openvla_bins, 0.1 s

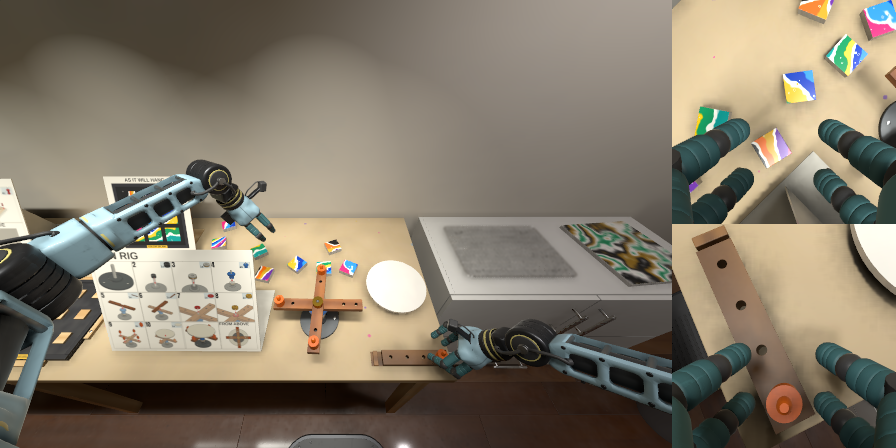R 271 329 587, -44 49 75, 43 -62 66, 40, tips 19 -28 131, 19 28 131, -19 28 131, -19 -28 131. L -220 14 664, 24 52 82, 70 49 -52, 42, tips 19 29 131, 19 -29 131, -19 -28 131, -19 28 131. Base. Head 0 43. Camera 697, 0 -73 -68

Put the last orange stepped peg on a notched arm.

128 128 128 128 128 128 90 128 128 128 128 128 128 128 128 128 128 128 128 128 128 128 128 128 128 96 128 128 128 128 128 128 128 128 128 128 128 128 128 128 128 128 128
